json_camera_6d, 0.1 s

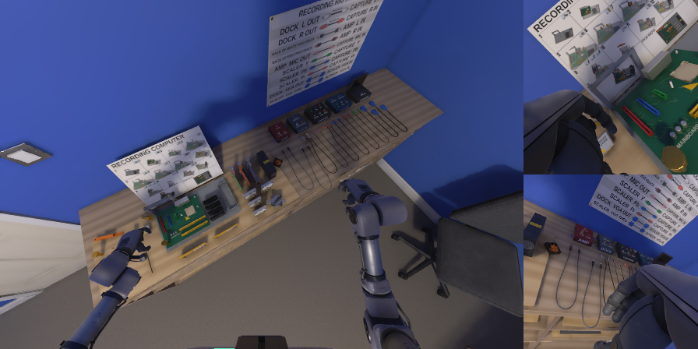R 331 85 706, 0 41 91, -1 -91 41, 32, tips 15 23 124, 23 70 125, 5 70 126, -13 70 122, -33 70 109. L -508 293 777, 1 42 91, 33 86 -40, 31, tips 15 -16 124, 24 -81 126, 5 -44 75, -11 -40 66, -27 -38 59. Base. Head 0 66. Camera 926, 0 -41 -91
{"right": {"position": [0.331, 0.085, 0.706], "rotation": [-1.000, 0.014, -0.005, -0.015, -0.913, 0.408], "gripper": 0.032, "thumb": [0.015, 0.023, 0.124], "index": [0.023, 0.070, 0.125], "middle": [0.005, 0.070, 0.126], "ring": [-0.013, 0.070, 0.122], "little": [-0.033, 0.070, 0.109]}, "left": {"position": [-0.508, 0.293, 0.777], "rotation": [0.943, -0.305, 0.135, 0.334, 0.855, -0.396], "gripper": 0.031, "thumb": [0.015, -0.016, 0.124], "index": [0.024, -0.081, 0.126], "middle": [0.005, -0.044, 0.075], "ring": [-0.011, -0.040, 0.066], "little": [-0.027, -0.038, 0.059]}, "base": [0.000, 0.000, 0.000], "head": [0.002, 1.148]}

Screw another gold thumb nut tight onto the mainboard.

{"right": {"position": [0.331, 0.085, 0.706], "rotation": [-1.000, 0.014, -0.004, -0.015, -0.913, 0.408], "gripper": 0.032, "thumb": [0.015, 0.023, 0.124], "index": [0.023, 0.070, 0.125], "middle": [0.005, 0.071, 0.125], "ring": [-0.013, 0.070, 0.122], "little": [-0.033, 0.070, 0.109]}, "left": {"position": [-0.536, 0.287, 0.776], "rotation": [0.807, -0.538, 0.243, 0.590, 0.737, -0.330], "gripper": 0.025, "thumb": [0.015, -0.018, 0.124], "index": [0.023, -0.074, 0.126], "middle": [0.005, -0.043, 0.075], "ring": [-0.012, -0.040, 0.066], "little": [-0.027, -0.038, 0.059]}, "base": [0.000, 0.000, 0.000], "head": [0.002, 1.148]}
